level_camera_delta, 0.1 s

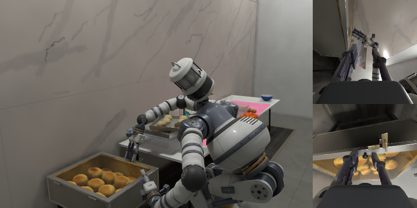R -163 665 1520, -31 90 -31, 71 0 -70, 37. L -74 640 1229, -31 -16 94, -14 -97 -21, 40. Camera 1089, 0 22 98, 100 2 0

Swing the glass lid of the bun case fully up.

R500502498499500500463 L500500500
